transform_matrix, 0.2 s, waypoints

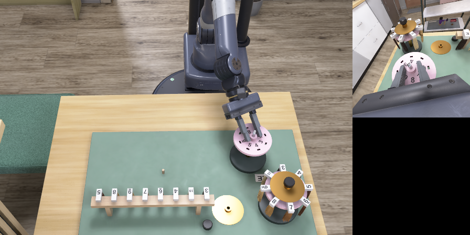R 626 86 144, 74 34 -58, 42 -91 0, 31. Base. Camera 1304 -160 1144, -60 1 -80, 1 100 0
matrix: 0.527 0.420 0.739 0.626 0.245 -0.908 0.341 0.086 0.814 0.001 -0.581 0.144; gripper: 0.031
base: 0.000 0.000 0.000

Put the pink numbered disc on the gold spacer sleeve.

matrix: 0.529 0.420 0.737 0.619 0.246 -0.908 0.340 0.081 0.812 0.002 -0.584 0.148; gripper: 0.035
